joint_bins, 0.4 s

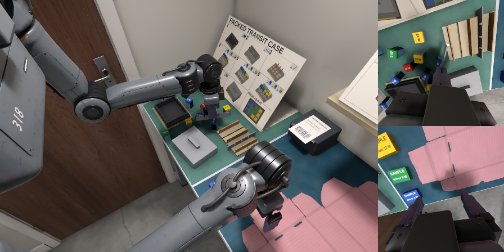R joints -2 -1 -10 103 -5 -102 15, 414 -168 134, 0 0 -100, 0 -100 0, 94. L joints 7 0 -5 86 10 -93 -24, 473 222 85, 0 0 -100, -33 -94 0, 2. Torso joints 595. Base. Camera 239 -351 739, 15 64 -75, 92 -37 -13

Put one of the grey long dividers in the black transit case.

128 128 128 128 128 128 128 255 91 122 187 170 63 125 23 0 128 128 128 128
